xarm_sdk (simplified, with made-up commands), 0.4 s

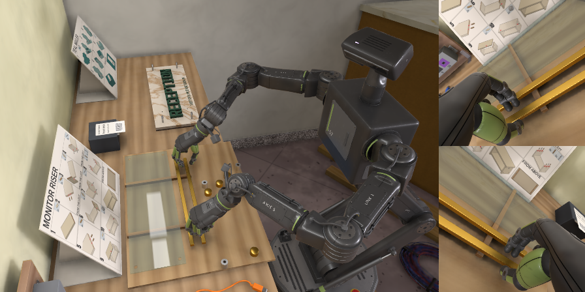R 605 -155 46, 4 0 -100, 100 1 4, 20, tips 15 29 124, 23 64 125, 6 65 125, -10 40 66, -21 39 60. L 601 156 46, 4 -1 -100, -100 -2 -4, 21, tips 15 -29 124, 24 -64 125, 6 -65 126, -10 -40 66, -21 -39 60. Base. Camera 704 851 984, -17 -74 -65, -98 21 1
right.set_servo_cartesian([605.3, -155.2, 45.7, 177.7, -0.1, 90.7])
right.set_gripper_position(180)
right.move_thumb(15.1, 29.1, 124.4)
right.move_index(23.4, 64.3, 125.3)
right.move_middle(6.5, 64.7, 125.3)
right.move_ring(-9.9, 39.9, 65.9)
right.move_little(-20.9, 39.4, 59.6)
left.set_servo_cartesian([601.3, 156.2, 46.4, -177.5, -0.5, -88.9])
left.set_gripper_position(182)
left.move_thumb(15.1, -29.0, 123.9)
left.move_index(23.6, -64.3, 125.1)
left.move_middle(6.3, -64.8, 125.5)
left.move_ring(-9.9, -40.2, 66.0)
left.move_little(-21.3, -39.1, 59.8)
base.move(0.0, 0.0, 0.0)

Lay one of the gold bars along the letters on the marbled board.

right.set_servo_cartesian([604.5, -154.8, 35.3, 177.6, -0.2, 90.8])
right.set_gripper_position(178)
right.move_thumb(15.1, 29.2, 124.4)
right.move_index(23.2, 64.7, 125.8)
right.move_middle(6.4, 64.2, 125.5)
right.move_ring(-10.7, 40.1, 66.2)
right.move_little(-20.6, 39.5, 59.7)
left.set_servo_cartesian([601.4, 156.0, 36.1, -177.4, -0.6, -88.9])
left.set_gripper_position(181)
left.move_thumb(15.2, -28.8, 123.9)
left.move_index(23.6, -64.5, 125.2)
left.move_middle(6.3, -64.2, 124.7)
left.move_ring(-10.0, -40.2, 65.7)
left.move_little(-21.1, -39.1, 59.9)
base.move(0.2, 0.0, 0.0)
